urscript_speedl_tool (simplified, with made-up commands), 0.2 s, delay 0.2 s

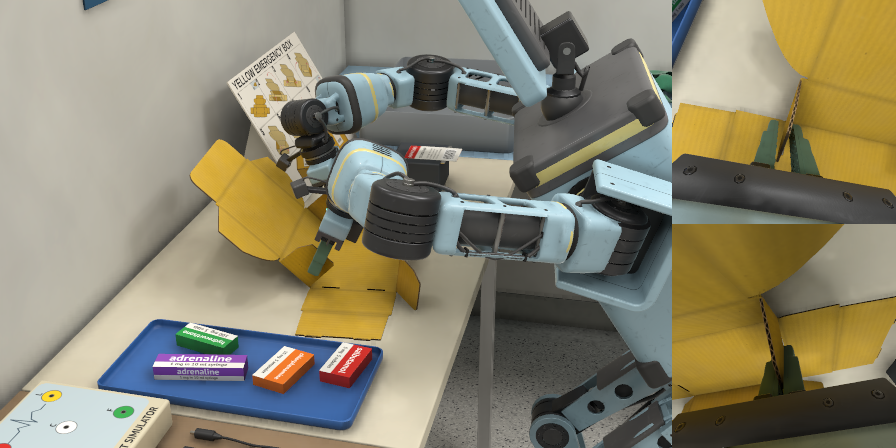R -13 794 1746, 34 94 -7, 17 1 99, 2. L -66 787 1515, -41 91 8, 17 -1 99, 16. Base. Camera 1690, -2 42 91, 100 4 0

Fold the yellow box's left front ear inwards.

right: speedl(in_tool([-0.013, -0.001, 0.010, -0.02, 0.30, -0.03]), a=5)
right: rq_move(255)
left: speedl(in_tool([-0.195, -0.020, -0.041, 0.01, -0.38, 0.01]), a=5)
left: rq_move(217)
set_base([0.000, 0.000, 0.00])
